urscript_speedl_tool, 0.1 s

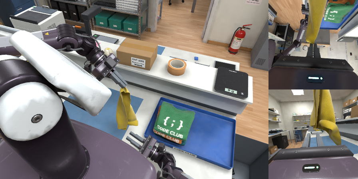R -27 808 467, -82 -26 50, 52 0 85, 20. L -49 513 530, 68 64 -37, 47 0 88, 2. Base. Camera 975, -1 72 70, 100 1 0

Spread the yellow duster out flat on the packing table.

speedl(in_tool([-0.022, 0.004, 0.069, 0.00, 0.00, 0.00]), a=5) # right
rq_move(202) # right
speedl(in_tool([0.000, 0.000, 0.000, 0.00, 0.00, 0.00]), a=5) # left
rq_move(245) # left
set_base([0.000, 0.000, 0.00])
